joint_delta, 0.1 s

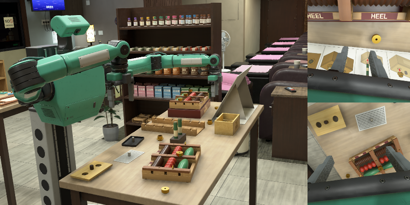R joints 110 35 -87 111 -69 98 -102, 489 -108 271, 0 0 -100, 0 100 0, 110. L joints 102 87 -101 69 91 -91 -12, 463 783 111, 1 -1 -100, -10 99 -1, 44. Torso joints 568. Base. Camera 1423 -1167 608, -57 78 -24, 81 58 -5

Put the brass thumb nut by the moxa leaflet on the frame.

L469491495429509533530500 B500500500
